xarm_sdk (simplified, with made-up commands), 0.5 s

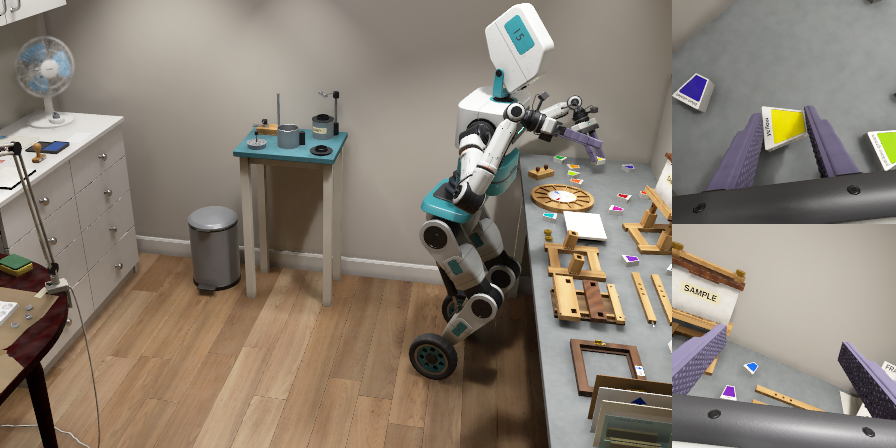R 441 -300 1183, 92 25 -29, 34 -89 30, 128. L 370 545 831, 56 -21 -80, -36 -93 -1, 47. Base. Camera 723 -2541 1958, -42 79 -45, 88 47 1
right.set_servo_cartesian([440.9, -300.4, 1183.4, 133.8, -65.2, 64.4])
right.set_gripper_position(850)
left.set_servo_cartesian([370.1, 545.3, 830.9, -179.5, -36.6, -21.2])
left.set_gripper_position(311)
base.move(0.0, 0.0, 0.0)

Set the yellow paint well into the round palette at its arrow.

right.set_servo_cartesian([440.9, -300.7, 1183.3, 133.8, -65.2, 64.4])
left.set_servo_cartesian([377.1, 413.2, 868.0, -176.4, -36.5, -42.4])
left.set_gripper_position(245)
base.move(-0.1, -0.1, 0.0)
